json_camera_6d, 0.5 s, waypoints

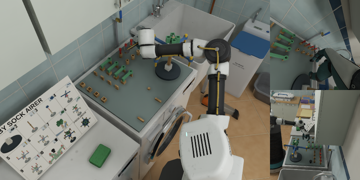R 41 -222 1227, 27 43 86, -47 -73 50, 44, tips 15 18 124, 24 76 126, 6 77 126, -10 40 66, -21 39 59. Base. Camera 1901, 0 -62 -79
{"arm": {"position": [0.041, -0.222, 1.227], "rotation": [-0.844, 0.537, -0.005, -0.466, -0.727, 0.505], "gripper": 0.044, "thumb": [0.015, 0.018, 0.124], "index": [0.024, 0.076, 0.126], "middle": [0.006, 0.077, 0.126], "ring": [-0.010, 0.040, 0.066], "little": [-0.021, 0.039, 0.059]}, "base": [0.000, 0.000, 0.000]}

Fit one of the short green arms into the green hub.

{"arm": {"position": [-0.054, -0.115, 1.292], "rotation": [-0.580, 0.801, -0.147, -0.781, -0.495, 0.381], "gripper": 0.030, "thumb": [0.015, 0.025, 0.124], "index": [0.024, 0.069, 0.126], "middle": [0.006, 0.070, 0.126], "ring": [-0.010, 0.040, 0.066], "little": [-0.021, 0.040, 0.059]}, "base": [0.000, 0.000, 0.000]}
